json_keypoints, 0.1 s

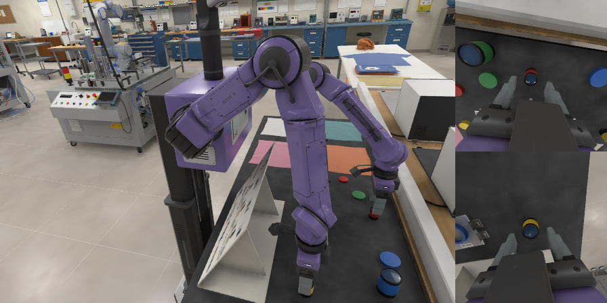R 383 -319 866, -1 0 -100, -1 -100 0, 65. L 589 22 862, 0 0 -100, -1 -100 0, 60. Base. Camera 369 -780 1502, -31 81 -50, 95 31 -7
{"right": {"points": [383.7, -318.7, 986.2, 383.3, -276.2, 866.2, 382.6, -361.2, 866.2]}, "left": {"points": [588.9, 22.3, 982.5, 588.6, -17.8, 862.5, 589.2, 62.2, 862.5]}, "base": [0.0, 0.0, 0.000]}

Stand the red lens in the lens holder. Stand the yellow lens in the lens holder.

{"right": {"points": [382.1, -319.1, 960.7, 382.1, -276.6, 840.7, 381.4, -361.6, 840.7]}, "left": {"points": [589.9, 22.4, 957.6, 590.1, -17.7, 837.6, 590.7, 62.3, 837.5]}, "base": [-0.2, 0.0, 0.000]}
